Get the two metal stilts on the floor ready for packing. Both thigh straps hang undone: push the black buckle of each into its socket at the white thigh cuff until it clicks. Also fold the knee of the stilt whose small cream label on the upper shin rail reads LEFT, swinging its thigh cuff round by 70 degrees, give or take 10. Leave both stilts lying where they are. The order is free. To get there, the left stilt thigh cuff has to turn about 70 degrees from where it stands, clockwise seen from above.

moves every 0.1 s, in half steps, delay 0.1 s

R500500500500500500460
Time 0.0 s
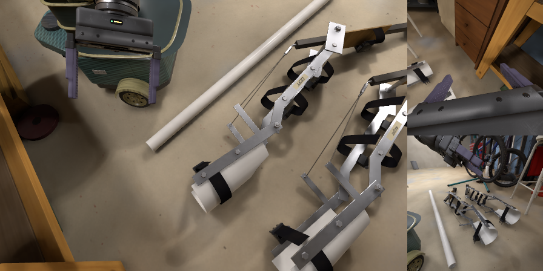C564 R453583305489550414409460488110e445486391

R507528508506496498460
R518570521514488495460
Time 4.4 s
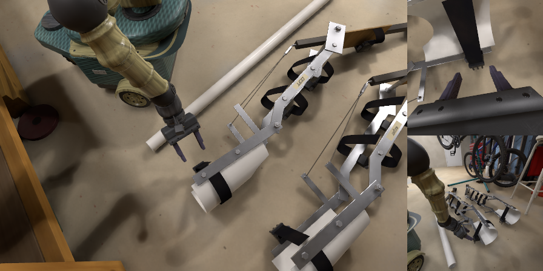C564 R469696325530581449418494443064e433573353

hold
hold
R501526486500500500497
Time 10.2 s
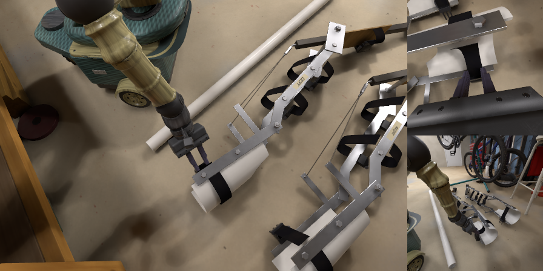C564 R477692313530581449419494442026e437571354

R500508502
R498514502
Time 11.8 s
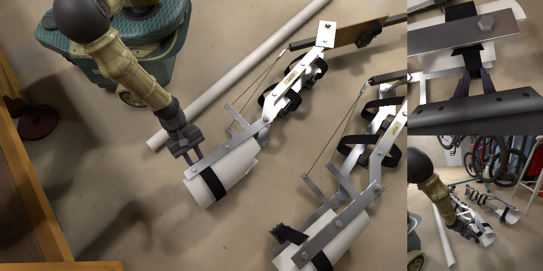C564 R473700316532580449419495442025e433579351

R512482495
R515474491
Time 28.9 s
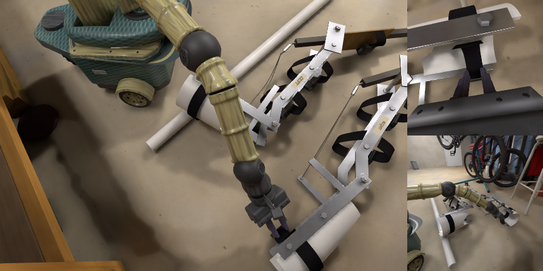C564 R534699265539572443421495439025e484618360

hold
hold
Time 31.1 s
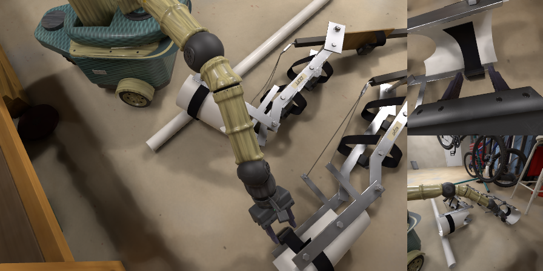C564 R535696263538574444421494439058e486619362

hold
R500500500500500500472
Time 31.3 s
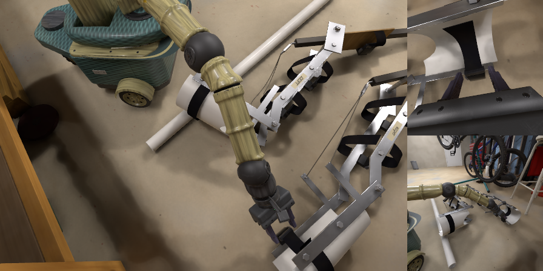C564 R535696263538574444421494439058e486619362

hold
hold
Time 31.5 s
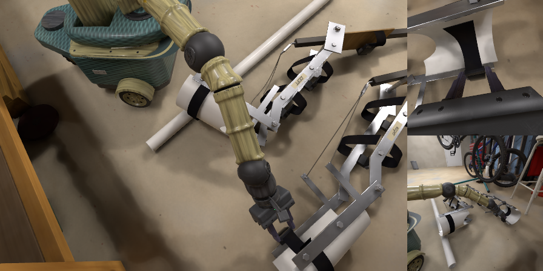C564 R536696263538574444421494439045e486620362

hold
R500498498
R500494498
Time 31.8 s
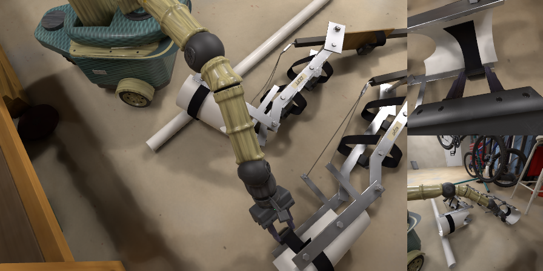C564 R536696263538574444421494439045e486620362

R502488498
hold
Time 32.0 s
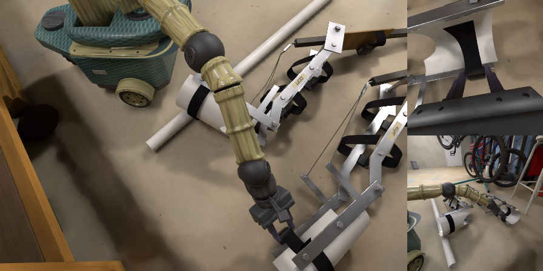C564 R536696263538574444421494439045e486620362

hold
R500494498498500498515
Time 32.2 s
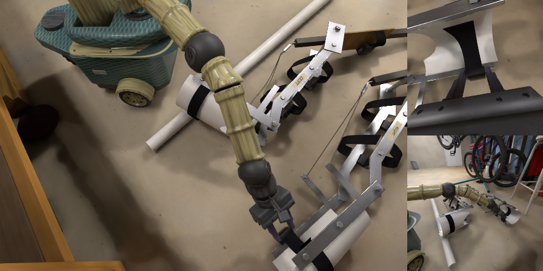C564 R536696263537575445421494439045e486620362

R500500498
R498506500
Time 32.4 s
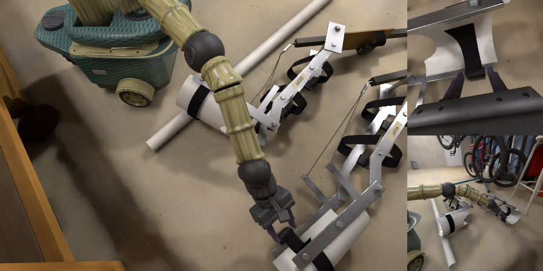C564 R536695263538574444421494439060e486619362

R496506504502500500506
R487478515
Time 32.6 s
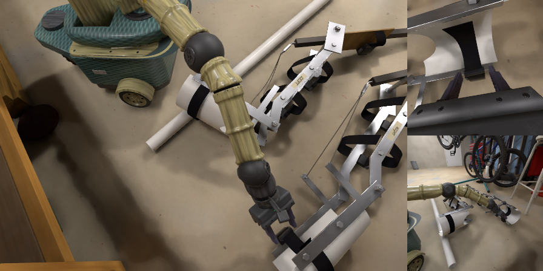C564 R535696263538574444421494439066e486620362

R478458530
R477442538500500500540
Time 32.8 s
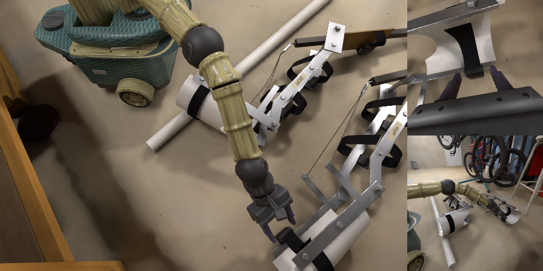C564 R534693265538574444421494439066e486615361

R477432540500500502540
R478416536500500502523
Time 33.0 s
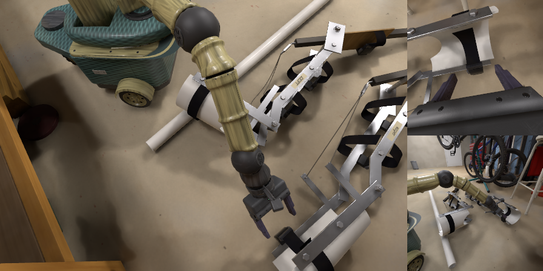C564 R531686269538574444421494439097e484602361

R480410531
R480408527
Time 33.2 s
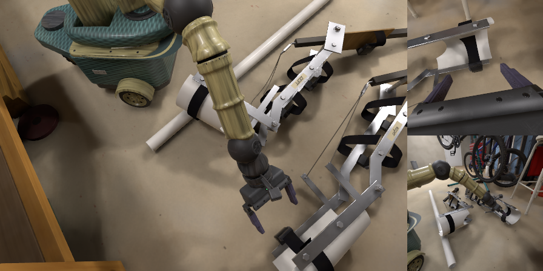C564 R529677273538574444421494439110e481589362

R480408525
R484420523
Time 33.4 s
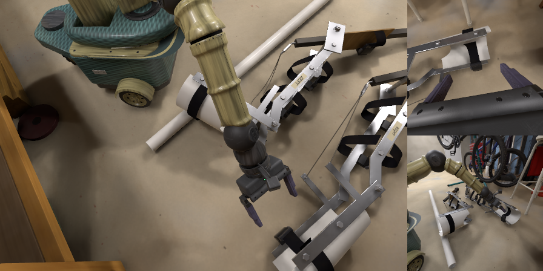C564 R527667276538574444421494439110e479579365

R491456515
hold
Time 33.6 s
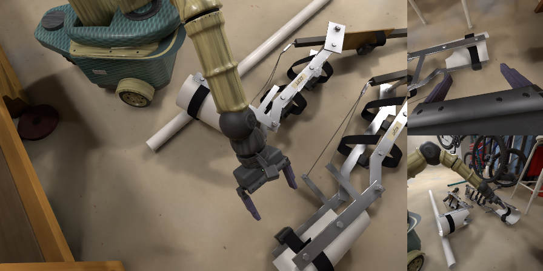C564 R525659279538574444421494439110e478571369

hold
R500500498
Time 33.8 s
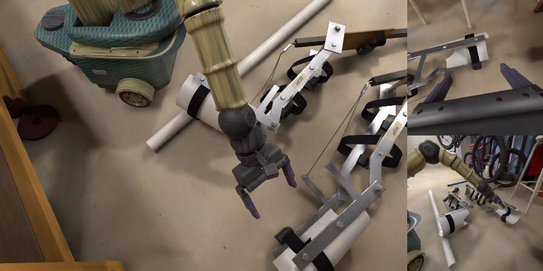C564 R525658279537574444421494439110e478569370

hold
hold
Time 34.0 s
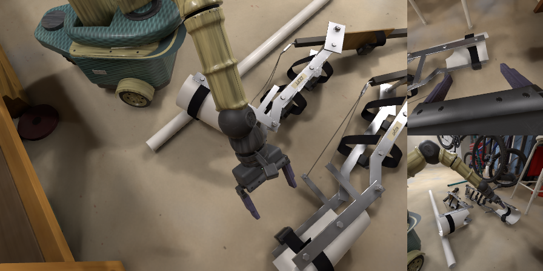C564 R525658279537574444421494439110e479569370

hold
hold
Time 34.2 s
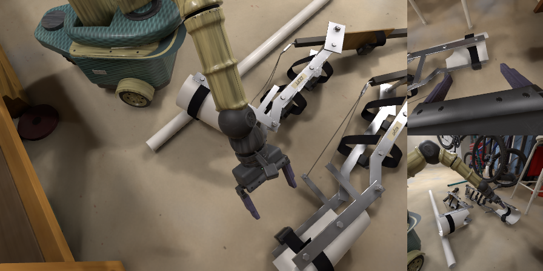C564 R525659279537574444421494439110e479570370

hold
hold
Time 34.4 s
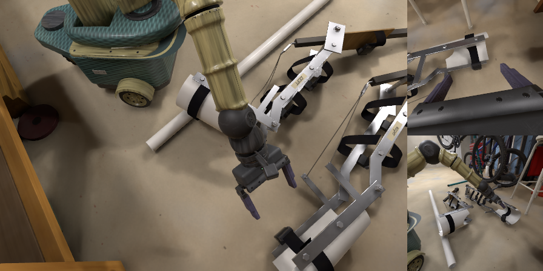C564 R525659279537574444421494439110e479570370

hold
hold
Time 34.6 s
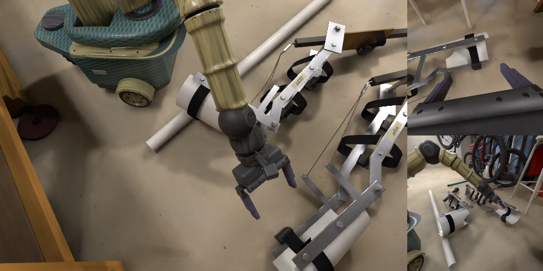C564 R525659279537574444421494439110e479570370

done
